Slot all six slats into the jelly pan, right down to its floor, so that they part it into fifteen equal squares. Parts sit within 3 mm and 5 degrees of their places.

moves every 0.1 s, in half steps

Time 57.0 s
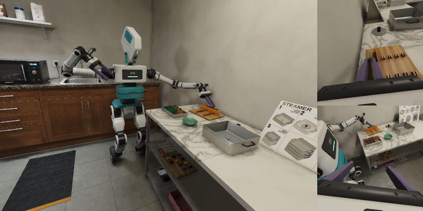C519 R403543536573566516504520402128e302539562 L635606566541562433415501448016e551572661

L500522500
L500512500
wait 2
L500500500500500500484
hold
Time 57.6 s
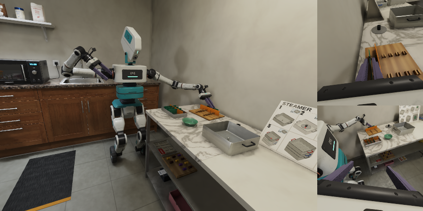C519 R403543536573566516504520402128e302539562 L635609566541562433415500448016e551573661

hold
hold
hold
hold
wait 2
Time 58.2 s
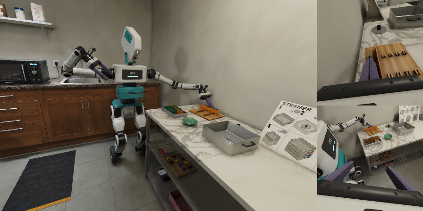C519 R403543536573566516504520402128e302539562 L635609567541562433415500448001e551573661

L500478500
L500456500
L496434498502504500500
L490428495500510500500
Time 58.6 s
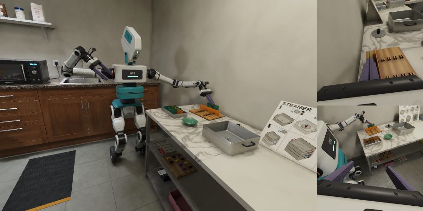C519 R403543536573566516504520402128e302539562 L634598566540562433414501450001e552570661

L467444487500522500500
L444468479500532500500
L429484472500538500500
L425494470500540500500e497512490
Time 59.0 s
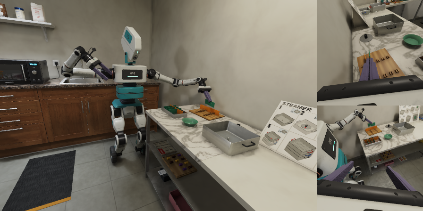C519 R403543536573566516504520402128e302539562 L622592561523562425404501472001e553568662

L425500472498540502500
L425504472498538502500
L425504474500538500500
L425504474500538500500
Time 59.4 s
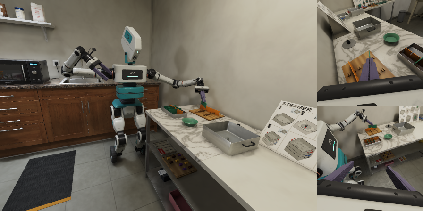C519 R403543536573566516504520402128e302539562 L605592556500562421400501500001e552570659

L425504474500538502500
L426506476500538502500
L426506478500538500500
L426504476500538500500
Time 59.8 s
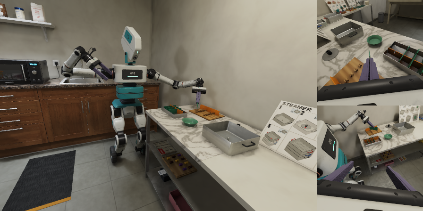C519 R403543536573566516504520402128e302539562 L589593550478562424404501529001e552572653

L426504476500538500500
L426504478500538502500
L426504480500538502500
L428504480500538500500
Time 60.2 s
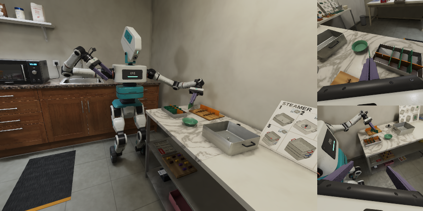C519 R403543536573566516503520402128e302539562 L573594546457561434417500555001e552572644

L428504480500538500500
L428502480500538500500
L428504480500538500500
L430504482500538500500
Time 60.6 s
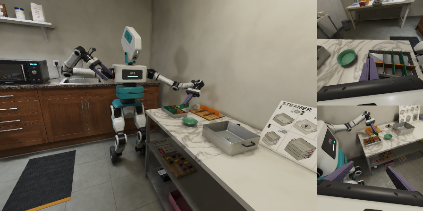C519 R403543536573566516503520402128e302539562 L557595541439561449436500577001e551572633

L434504484500534500500
L442502485500530500500
L457502488500524500500
L469502493502518500500
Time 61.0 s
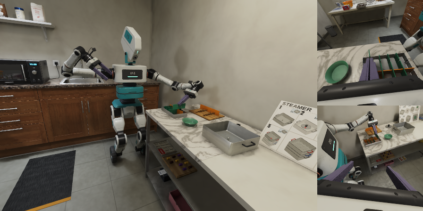C519 R403543536573566516503520402128e302539562 L546596538431561462452500588001e548570622

L484500497
L496500498500502500500
hold
L500500500
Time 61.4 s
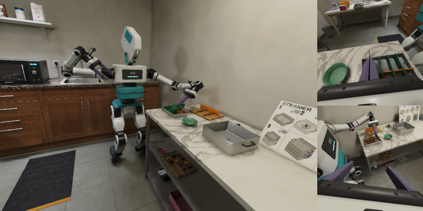C519 R403543536573566516504520402128e302539562 L544596538429561465456500590001e547569620

hold
hold
L502510500
L502520498
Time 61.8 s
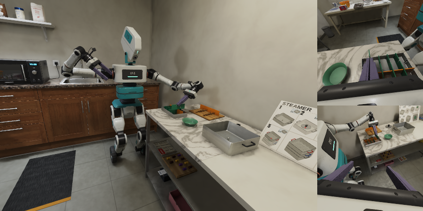C519 R403543536573566516504520402128e302539562 L544597538429561465456500590001e547570620

L500524498
L500524500
L500524500
L500524500
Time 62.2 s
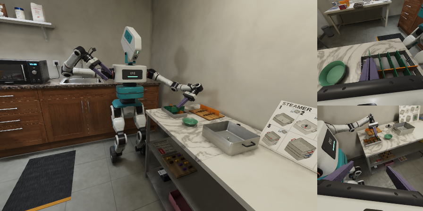C519 R403543536573566516504520402128e302539562 L544602538429561465456500590001e547571620

L500526500
L500526500
L500526500
L500524500502500498500
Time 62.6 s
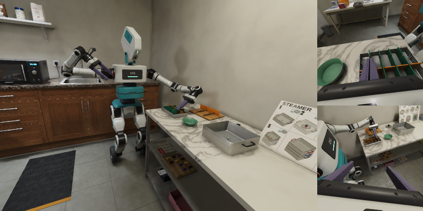C519 R403543536573566516504520402128e302539562 L544608538429561465456500590001e546573620

L500520500
L500516500500500500500
L500510500
hold
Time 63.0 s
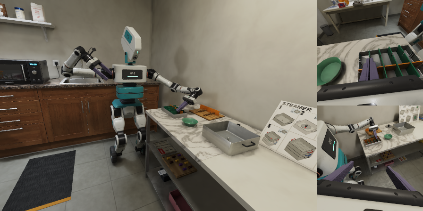C519 R403543536573566516504520402128e302539562 L544610538429562465456500590001e545574620

hold
L500504500500500500514
hold
hold
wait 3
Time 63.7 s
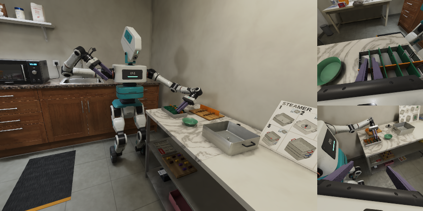C519 R403543536573566516503520402128e302539562 L544611538429562465456500590015e545574620

hold
hold
L500480500
L502460500500498500500e502494500
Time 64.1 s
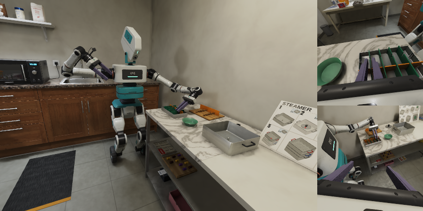C519 R403543536573566516504520402128e302539562 L545608538429562465456500590015e546574620

L514452501500488500500
L527460506502476500500
L543470512500468500500
L554482515500466500500
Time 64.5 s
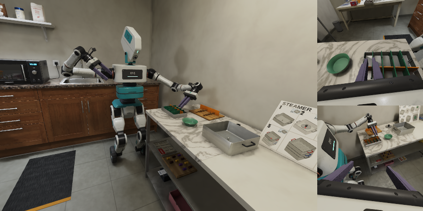C519 R403543536573566516504520402128e302539562 L550601539436562455442500582015e548574628

L560490517500464500500
L562494517500464500500
L564498517500464500500
L564500517500464500500
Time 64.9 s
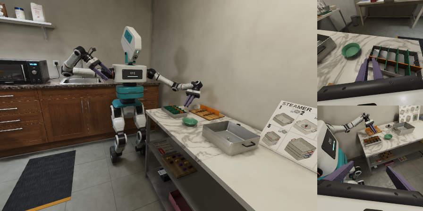C519 R403543536573566516504520402128e302539562 L565599543453563438420500560015e550575640

L564500519500464500500
L564500521500464500500
L564500521500464500500
L564500519500464500500
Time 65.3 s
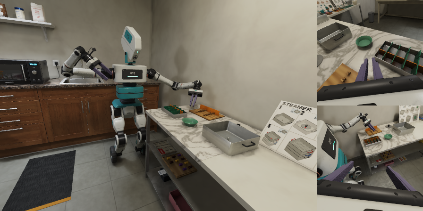C519 R403543536573566516504520402128e302539562 L579599547472563427407500536015e551575651

L564500521500464500500e497502538
L564500521500464500500
L566500522500464498500
L566500522500464498500
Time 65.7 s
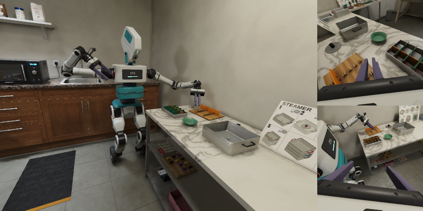C519 R403543536573566516504520402128e302539562 L594599552493563423400500509015e551574659

L566500522500462500500
L564500523500464500500
L564500525502464500500
L564500525502464498500
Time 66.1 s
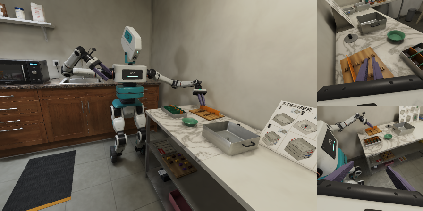C519 R403543536573566516504520402128e302539562 L608599557514563424402500482015e551572664

L564500525500464498500
L565500527500464500500
L560502525500466500500
L552500522500470498500
